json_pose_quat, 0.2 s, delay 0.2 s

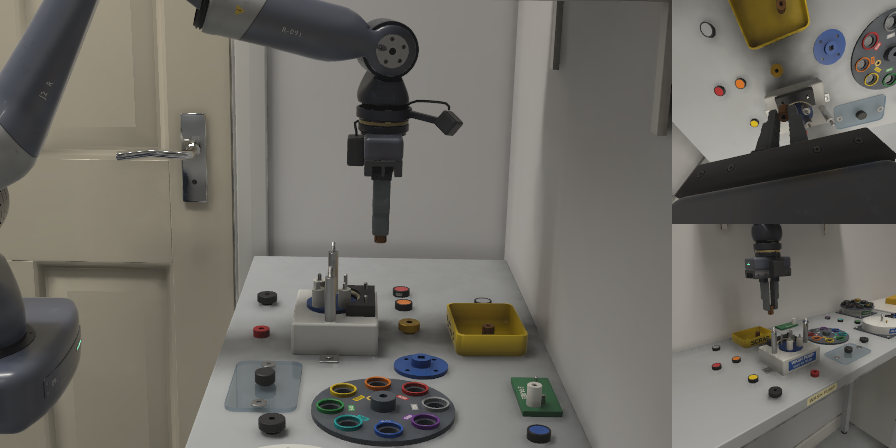R 577 75 1001, -1 0 -100, -4 -100 0, 15. Camera 499 -1178 1340, 2 96 -26, 100 -1 1
{"arm": {"position": [0.577, 0.075, 1.001], "rotation": [0.002, 1.000, -0.021, -0.005], "gripper": 0.015}}

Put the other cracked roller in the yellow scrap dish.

{"arm": {"position": [0.665, 0.073, 0.973], "rotation": [0.002, 1.000, -0.021, -0.004], "gripper": 0.010}}
